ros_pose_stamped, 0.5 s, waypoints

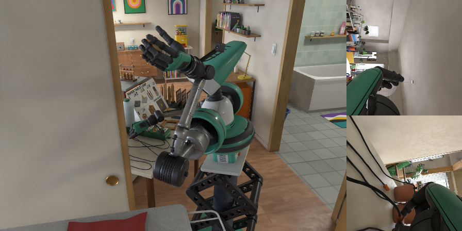R 602 -80 84, 67 1 -74, 26 94 24, 1, tips 15 35 123, 16 59 125, 7 45 63, -10 42 57, -22 42 51. L 107 465 801, 66 25 71, 24 -96 11, 96, tips 15 12 123, 21 -106 124, 4 -106 125, -13 -107 122, -28 -104 102. Base. Camera -237 1107 891, 38 -82 -42, -91 -41 -3
right_pose: {position: {x: 0.6020, y: -0.0799, z: 0.0839}, orientation: {x: 0.166, y: 0.918, z: 0.067, w: 0.353}}
right_gripper: {position: 0.0013}
right_thumb: {thumb_x: 0.0150, thumb_y: 0.0354, thumb_z: 0.1232}
right_index: {index_x: 0.0158, index_y: 0.0586, index_z: 0.1246}
right_middle: {middle_x: 0.0067, middle_y: 0.0448, middle_z: 0.0627}
right_ring: {ring_x: -0.0102, ring_y: 0.0415, ring_z: 0.0566}
right_little: {little_x: -0.0219, little_y: 0.0418, little_z: 0.0511}
left_pose: {position: {x: 0.1074, y: 0.4648, z: 0.8008}, orientation: {x: -0.371, y: -0.097, z: -0.919, w: 0.092}}
left_gripper: {position: 0.0960}
left_thumb: {thumb_x: 0.0151, thumb_y: 0.0120, thumb_z: 0.1231}
left_index: {index_x: 0.0211, index_y: -0.1056, index_z: 0.1242}
left_middle: {middle_x: 0.0040, middle_y: -0.1062, middle_z: 0.1253}
left_ring: {ring_x: -0.0125, ring_y: -0.1069, ring_z: 0.1215}
left_little: {little_x: -0.0281, little_y: -0.1044, little_z: 0.1022}
base: {forward: 0.0000, left: 0.0000, turn_left: 0.000}

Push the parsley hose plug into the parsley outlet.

right_pose: {position: {x: 0.5764, y: -0.1207, z: 0.1271}, orientation: {x: 0.315, y: 0.908, z: 0.116, w: 0.249}}
right_gripper: {position: 0.0000}
right_thumb: {thumb_x: 0.0170, thumb_y: 0.0463, thumb_z: 0.1198}
right_index: {index_x: 0.0180, index_y: 0.0471, index_z: 0.1202}
right_middle: {middle_x: 0.0066, middle_y: 0.0446, middle_z: 0.0632}
right_ring: {ring_x: -0.0100, ring_y: 0.0428, ring_z: 0.0558}
right_little: {little_x: -0.0213, little_y: 0.0411, little_z: 0.0512}
left_pose: {position: {x: 0.1072, y: 0.4651, z: 0.8007}, orientation: {x: -0.372, y: -0.097, z: -0.919, w: 0.092}}
left_thumb: {thumb_x: 0.0150, thumb_y: 0.0119, thumb_z: 0.1231}
base: {forward: -0.0001, left: 0.0000, turn_left: -0.001}
